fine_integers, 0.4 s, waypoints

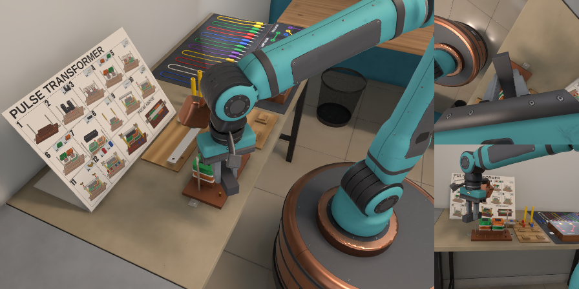R 521 131 125, 1 0 -100, 96 29 1, 28. Camera 575 638 726, -5 -71 -70, -100 8 0
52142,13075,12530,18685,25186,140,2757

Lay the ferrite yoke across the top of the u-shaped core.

53659,3134,13261,25794,17871,24,1761
